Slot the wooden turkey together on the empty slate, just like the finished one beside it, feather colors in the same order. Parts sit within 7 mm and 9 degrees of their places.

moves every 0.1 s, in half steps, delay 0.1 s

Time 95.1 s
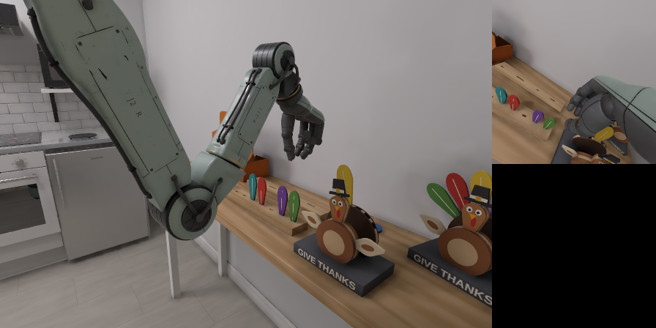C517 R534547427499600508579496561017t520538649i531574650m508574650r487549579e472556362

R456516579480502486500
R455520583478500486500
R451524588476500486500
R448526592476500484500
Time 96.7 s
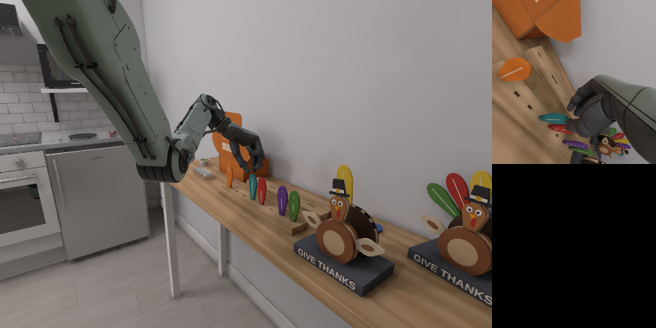C517 R506573477530586460580500560017t520538649i531574650m508574650r487549579e454544397

R502510500
R504522496
R505532493502500502500
R507536491
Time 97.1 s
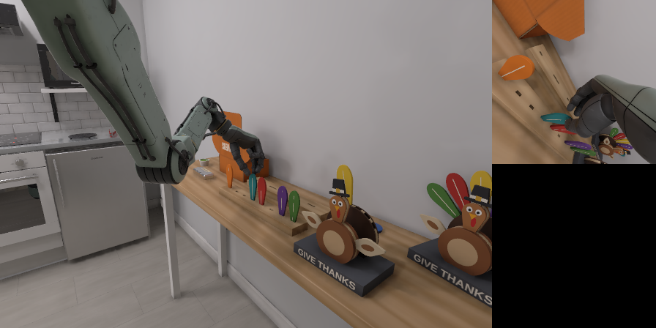C517 R506576477530587460580500560017t520538649i531574650m508574650r487549579e454545396

R505534491
R504526496
R502514498
hold
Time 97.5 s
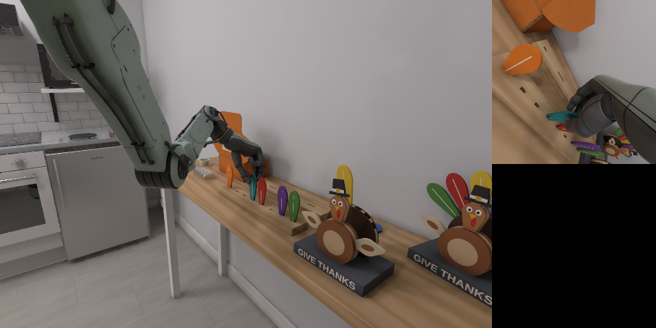C517 R507583475529587460580500560017t520538649i531574650m508574650r487549579e454547394

hold
Rt500503500i500498500m500498500
Rt500506500i500495500m500494500
hold
Rt499506500i500495500m500494500
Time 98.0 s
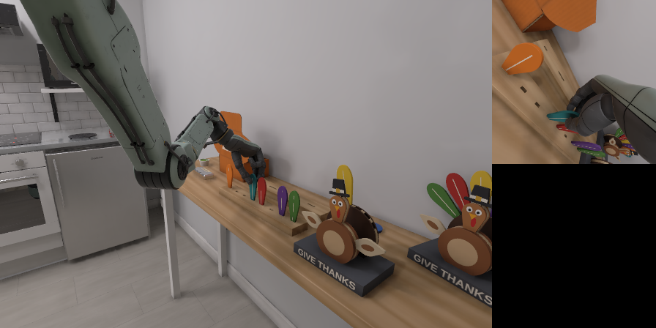C517 R507583475529587461580500560010t520542649i531571650m508570650r487549579e454547393

Rt499505500i500495500m500494500
Rt500506500i500495500m500494500
Rt500503499i499499500m500498499
Rt501507497i499498499m500498498r500500499
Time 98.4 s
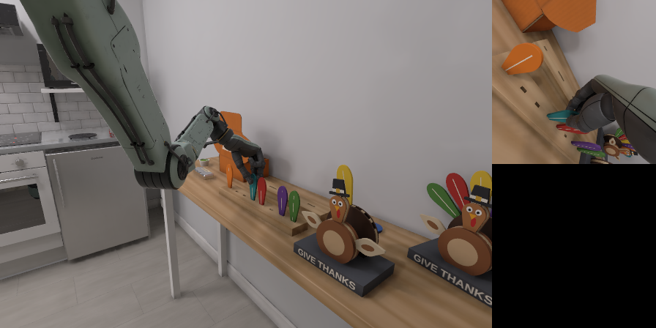C517 R507583475530587461580500560003t519544650i531567651m508566651r487549579e454547393

Rt501511496i499497498m499496497r500500496
Rt501512496i499495498m499495497
Rr500500496
Rm500494497r500500497
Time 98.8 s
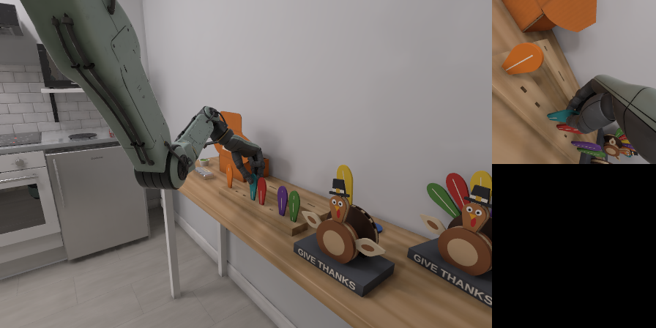C517 R507583475529587461580500560002t519546649i531567650m508566650r487549576e454547393

Rr500500497
Rr500500497
Rr500501497
R500496500
R500482500r500501497
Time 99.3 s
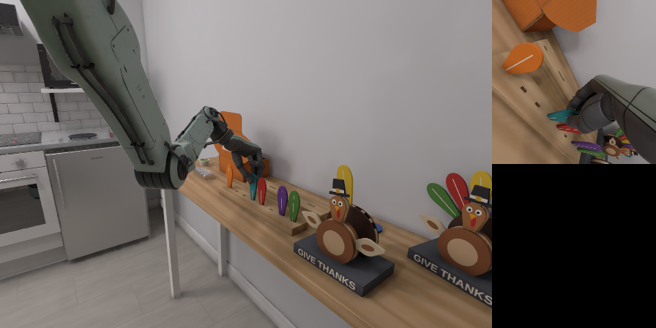C517 R507583475529587461580500560002t519546649i531567650m509566650r487549571e454547393

R502468500
R504460500
R508458501r499502499
R528456499502500502500
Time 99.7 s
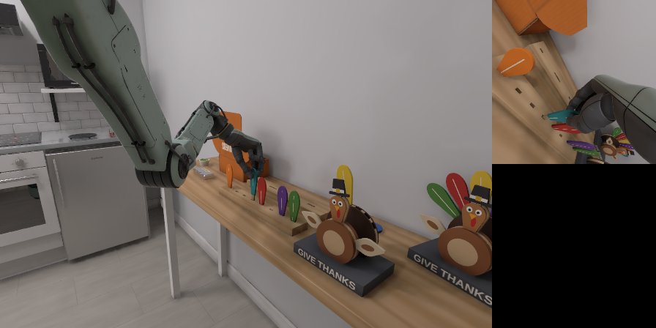C517 R508577475530587461580500560002t519546649i531567650m509566650r487550569e454546394

R552454494504500504500
R574450478509500507500
R585450463515500510500
R587454446517500510500
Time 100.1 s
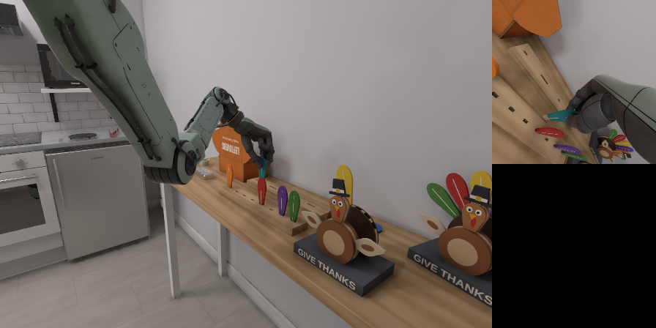C517 R518567474527589464580500560002t519546649i531567650m509566650r486552568e460545395

R584460435517502510500
R579464427517502512500
R576468423517500512500
R574472420515500512500
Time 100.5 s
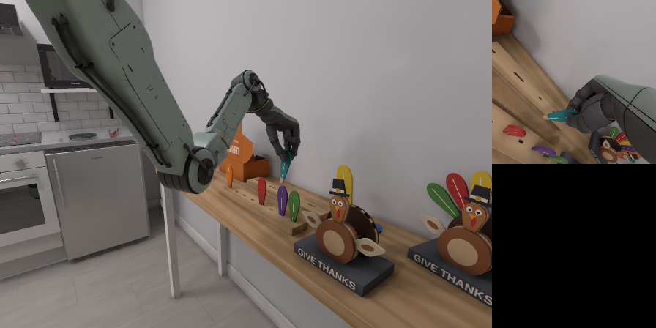C517 R538557459517596478580499560002t519546649i531567650m509566650r486552568e472548385

R571474416515502512500
R569478412517502512500
R567480410517500510500
R565482409515500510500
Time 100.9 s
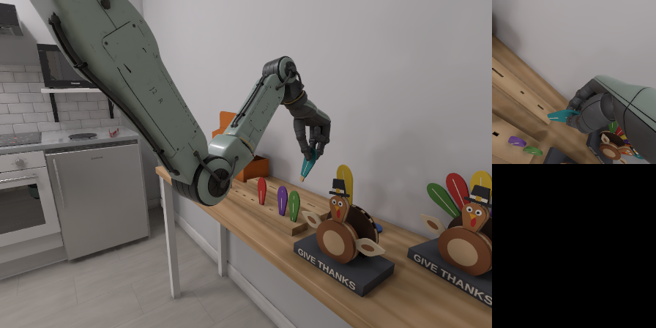C517 R552553443509599490581499559002t519546649i531567650m509566650r486552568e480549377

R562484407515502512500
R560488405517502512500
R560490405517502512500
R558492403517502512500
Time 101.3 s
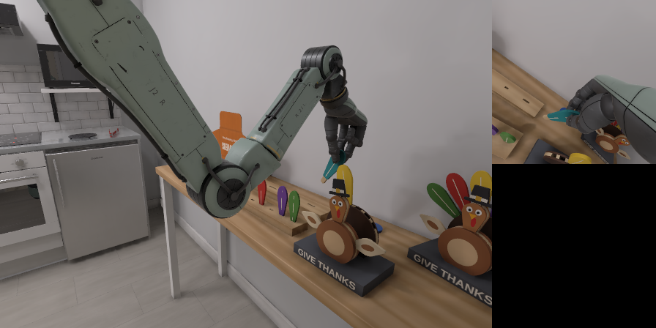C517 R566549423500600503581499559002t519546649i531567650m509566650r486552568e489549366

R556496401515500512500
R554500402515500512500
R554502402517502512500
R552510400517502512500
